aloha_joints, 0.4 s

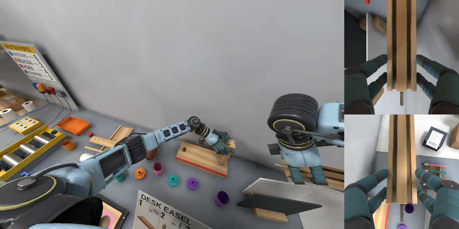R joints 128 42 -118 121 -83 107 62, 400 -258 362, 7 -57 -82, -99 -12 0, 41, tips 19 -28 130, 19 29 131, -19 29 131, -19 -29 131. L joints 51 9 -59 57 -73 53 14, 545 -117 185, 1 -91 -42, 100 0 1, 42, tips 18 29 130, 19 -29 131, -19 -29 131, -19 29 131. Torso joints 753. Base. Head 22 41. Camera 132 30 700, 70 28 -66, 37 -93 0
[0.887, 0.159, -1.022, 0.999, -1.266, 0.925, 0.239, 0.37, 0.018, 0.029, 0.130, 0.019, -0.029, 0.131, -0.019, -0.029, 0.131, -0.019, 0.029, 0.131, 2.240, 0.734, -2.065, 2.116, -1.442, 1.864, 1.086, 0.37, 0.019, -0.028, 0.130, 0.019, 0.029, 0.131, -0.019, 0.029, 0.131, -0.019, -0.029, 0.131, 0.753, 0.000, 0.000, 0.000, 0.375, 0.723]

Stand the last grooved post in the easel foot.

[0.887, 0.161, -1.023, 1.002, -1.268, 0.924, 0.241, 0.43, 0.018, 0.033, 0.131, 0.019, -0.034, 0.131, -0.019, -0.033, 0.131, -0.019, 0.033, 0.131, 2.241, 0.732, -2.065, 2.117, -1.441, 1.866, 1.087, 0.24, 0.019, -0.007, 0.123, 0.019, -0.006, 0.116, -0.019, -0.006, 0.117, -0.019, 0.005, 0.117, 0.753, 0.000, 0.000, 0.000, 0.375, 0.723]
